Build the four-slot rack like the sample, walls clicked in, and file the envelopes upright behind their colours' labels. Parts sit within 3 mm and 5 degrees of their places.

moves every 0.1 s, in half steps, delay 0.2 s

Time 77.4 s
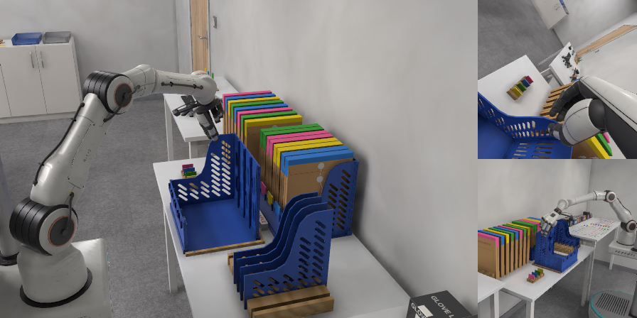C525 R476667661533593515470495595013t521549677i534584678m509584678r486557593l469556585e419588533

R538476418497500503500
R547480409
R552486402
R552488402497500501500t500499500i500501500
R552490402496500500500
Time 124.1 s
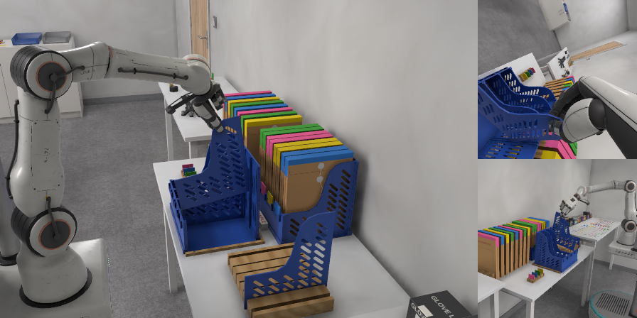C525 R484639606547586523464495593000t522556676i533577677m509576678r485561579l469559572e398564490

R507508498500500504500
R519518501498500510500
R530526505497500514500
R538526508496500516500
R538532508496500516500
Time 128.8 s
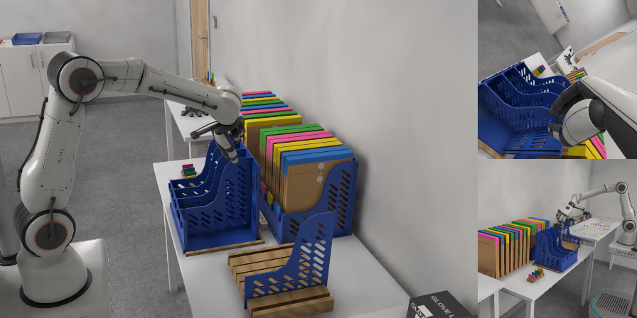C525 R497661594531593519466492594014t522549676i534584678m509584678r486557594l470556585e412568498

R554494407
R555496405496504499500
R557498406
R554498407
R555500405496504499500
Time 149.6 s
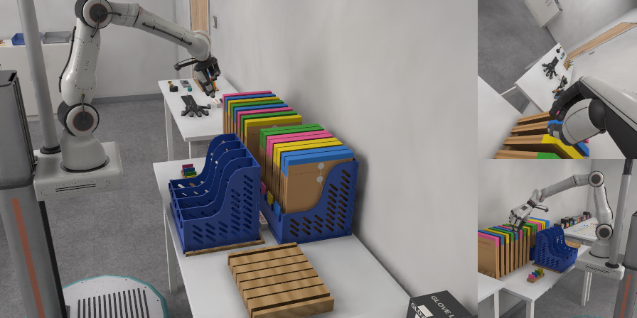C525 R470649741533593515473494596014t521549677i534584678m509584678r486557594l469555584e383552642

B507559500
B507556500
B507551501
B506548501
B505543500
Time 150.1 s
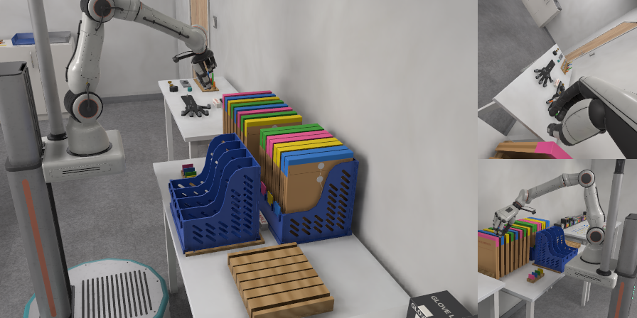C525 R464648773533593515473495596014t521549677i534584678m509584678r486557594l469555584e377552676

B505539500
B505534500
B504528500
B503523500
B502518500
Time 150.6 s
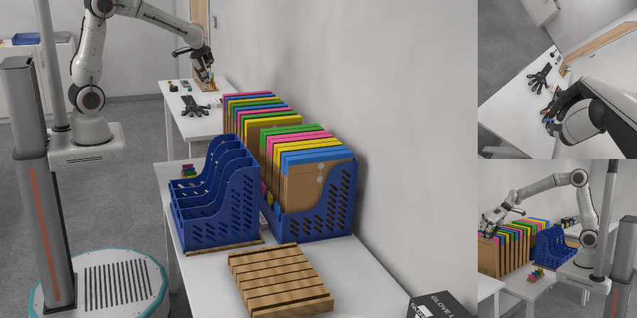C525 R461649795533593515473495596014t521549677i534584678m509584678r486557594l469555584e373552699

B502514500
B501509500
hold
hold
hold
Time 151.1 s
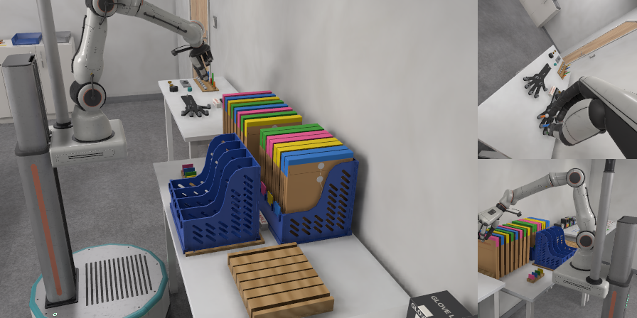C525 R459649803533593515473495596014t521549677i534584678m509584678r486557594l469555584e371552708

hold
hold
R499496491500506500500
R499496485498512499500
R498494476496520500500
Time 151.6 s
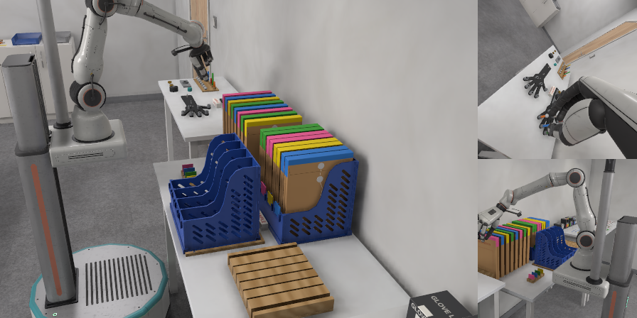C525 R459648803533593515474494596014t521549677i534584678m509584678r486557594l469555584e371552708

R499492470496528500500
R501492464496532500500
R500494461496534500500
R499496457496536499500
R500498455496538499500
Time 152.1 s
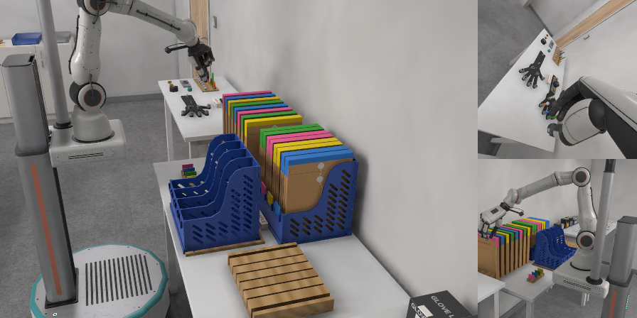C525 R460647795535594503497498600014t521549677i534584678m509584678r486557594l469555584e365550704

R501498453498538499500
R503500452500536500500
R503502448500536500500
R504506446500536500500
R504508446500536500500
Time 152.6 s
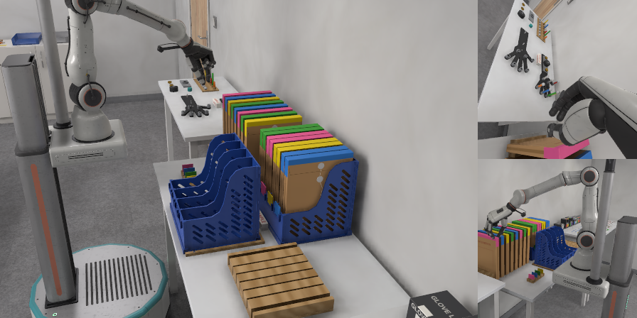C525 R460647782533594491532498595014t521549677i534584678m509584678r486557594l469555584e356549698

R504510444502536501500
R505510442502536501500
R504514439502538501500
R505516442502538501500
R504518446502536501500
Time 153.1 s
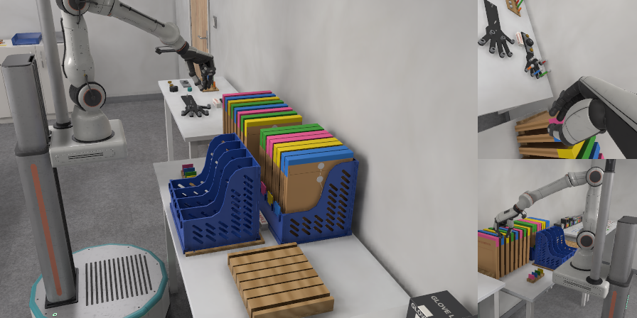C525 R461650767527595483562496578014t521549677i534584678m509584678r486557594l469555584e350549693

R504520446503536499500
R502522445503538499500
R501524447503538499500
R501526451501536498500
R500530451501538498500
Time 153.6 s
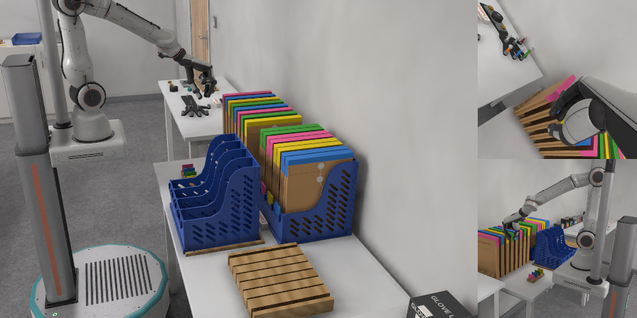C525 R461656753520596480585493552014t521549677i534584678m509584678r486557594l469555584e347549691

R499530452503538499500
R499534452503536499500
R499534452501536496500
R496538454501536496500
R496538456503538497500
